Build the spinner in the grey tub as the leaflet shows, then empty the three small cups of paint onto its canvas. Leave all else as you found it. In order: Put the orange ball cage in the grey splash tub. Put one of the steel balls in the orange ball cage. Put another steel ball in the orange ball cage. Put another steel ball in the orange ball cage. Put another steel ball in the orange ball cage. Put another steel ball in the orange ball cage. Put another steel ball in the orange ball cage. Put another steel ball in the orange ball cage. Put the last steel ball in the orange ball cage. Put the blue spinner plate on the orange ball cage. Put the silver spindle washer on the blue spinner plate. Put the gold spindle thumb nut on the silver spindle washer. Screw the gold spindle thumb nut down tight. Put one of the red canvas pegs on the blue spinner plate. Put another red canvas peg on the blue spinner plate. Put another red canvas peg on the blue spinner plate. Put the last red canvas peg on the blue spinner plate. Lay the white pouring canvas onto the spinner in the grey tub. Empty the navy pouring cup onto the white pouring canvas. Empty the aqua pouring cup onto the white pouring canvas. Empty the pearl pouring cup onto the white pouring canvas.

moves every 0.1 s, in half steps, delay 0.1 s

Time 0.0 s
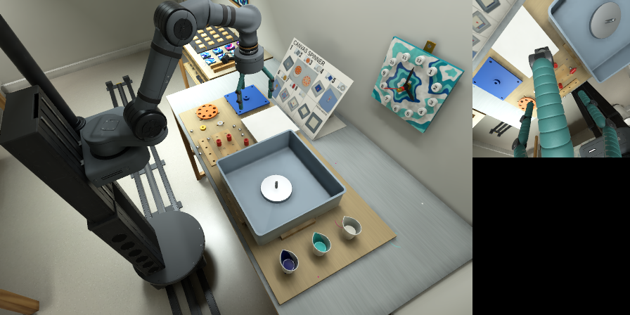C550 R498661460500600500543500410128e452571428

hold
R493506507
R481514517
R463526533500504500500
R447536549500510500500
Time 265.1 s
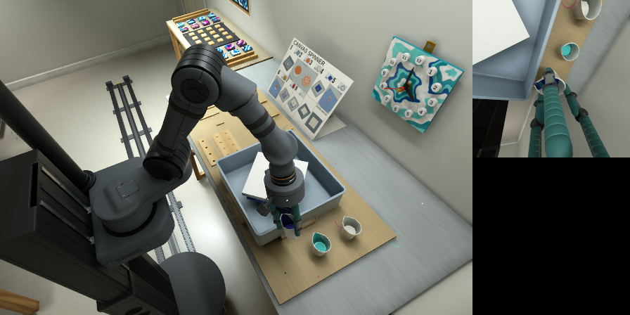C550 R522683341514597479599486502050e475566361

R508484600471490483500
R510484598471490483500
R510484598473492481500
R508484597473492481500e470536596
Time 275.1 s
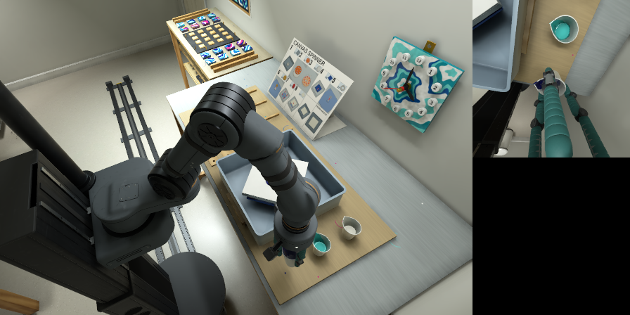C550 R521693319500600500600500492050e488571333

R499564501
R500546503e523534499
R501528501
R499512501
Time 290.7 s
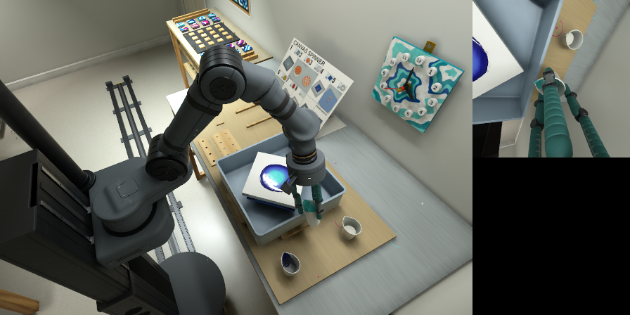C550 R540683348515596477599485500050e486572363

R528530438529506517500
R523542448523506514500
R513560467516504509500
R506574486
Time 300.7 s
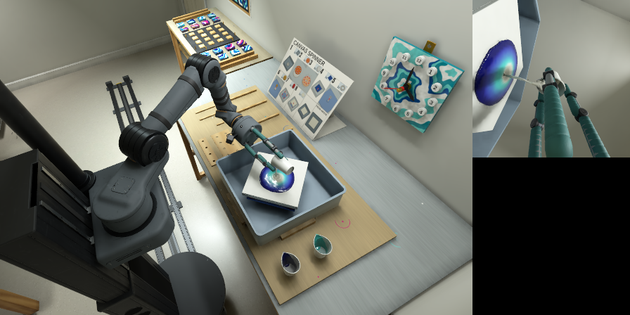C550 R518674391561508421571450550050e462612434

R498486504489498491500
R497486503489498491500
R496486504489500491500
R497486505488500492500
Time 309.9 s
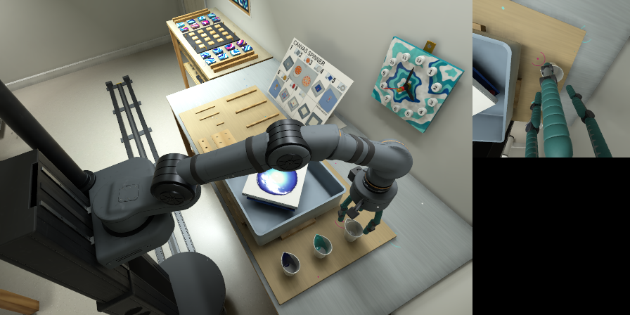C550 R573689344501600500600499492075e515601345

R448432493
R452440494500500503510e457446506
R465456496e470466508
R476472497
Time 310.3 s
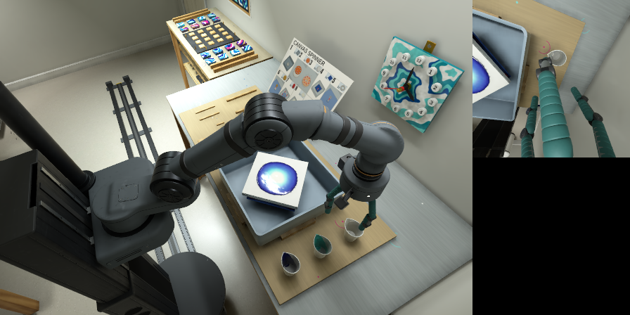C550 R562674343501600500600499492099e505584346

R487488498
hold
hold
hold
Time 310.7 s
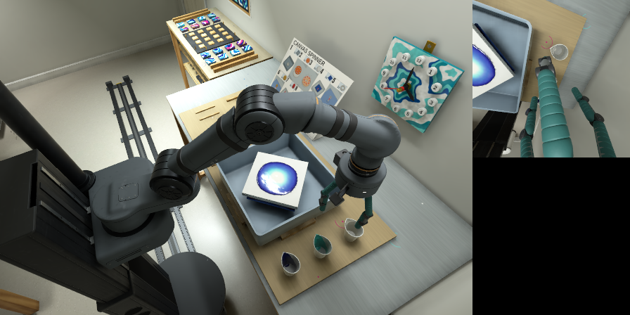C550 R559670342500600500600500492100e502581346

hold
hold
hold
hold
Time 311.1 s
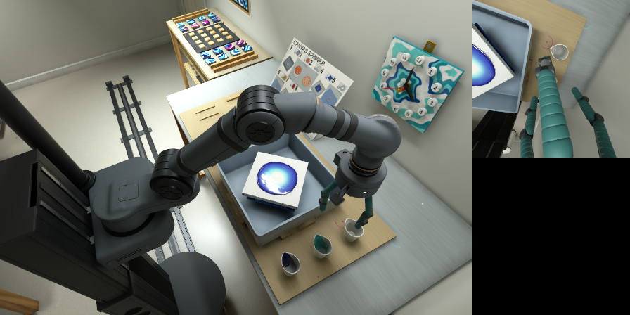C550 R559671343500600500600500492100e502582346

hold
hold
hold
hold
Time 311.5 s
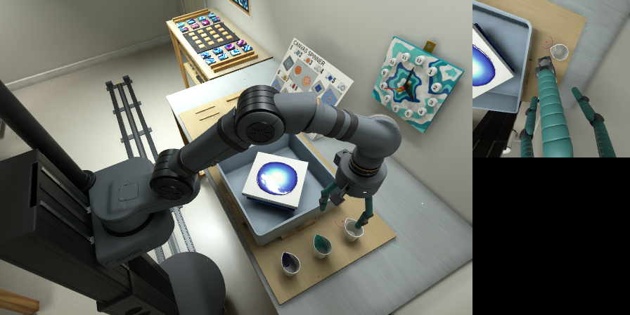C550 R559671343500600500600500492100e502582346

hold
hold
hold
hold
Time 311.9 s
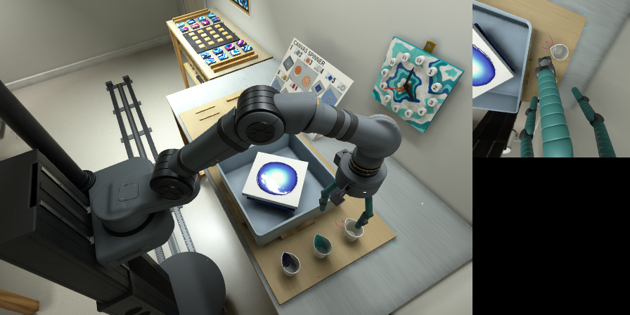C550 R559671343500600500600500492100e502582346

hold
hold
hold
hold
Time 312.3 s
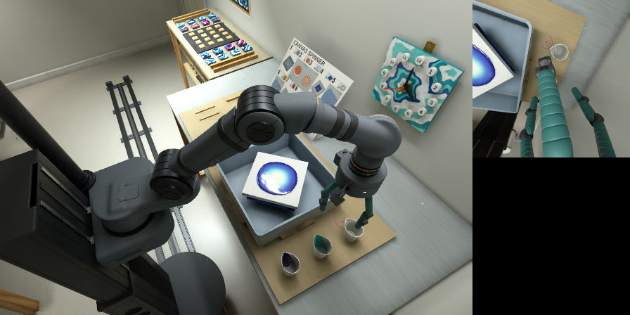C550 R559671343500600500600500492100e502582346

done
